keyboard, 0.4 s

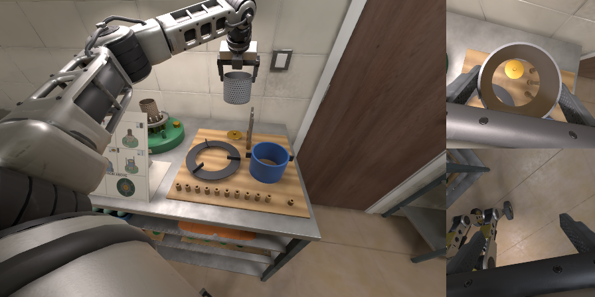R 432 265 -115, 0 100 0, 84 0 -54, 110. L 54 164 588, 7 87 49, 99 0 -14, 106. Base. Head 33 41. Camera 479, 0 66 75, 100 0 0

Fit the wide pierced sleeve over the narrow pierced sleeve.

L> a96 f1 w11 q13 x10
